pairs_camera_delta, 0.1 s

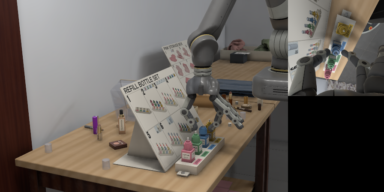R 203 100 1414, 4 97 23, 97 2 -24, 34, tips 0 -30 176, 30 125 157, 0 27 178, -30 124 157. Base. Camera 543, -3 -97 -24

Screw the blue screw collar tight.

position x=+0 y=+5 z=+1 rotation rx=-0.2 ry=-5.6 rz=-1.3 grip=-8 thumb thumb_x=+0 thumb_y=+4 thumb_z=+0 index index_x=+0 index_y=-1 index_z=+1 middle middle_x=+0 middle_y=-5 middle_z=+0 ring ring_x=+0 ring_y=+0 ring_z=+0 | base forward=+0 left=+0 turn_left=+0.0
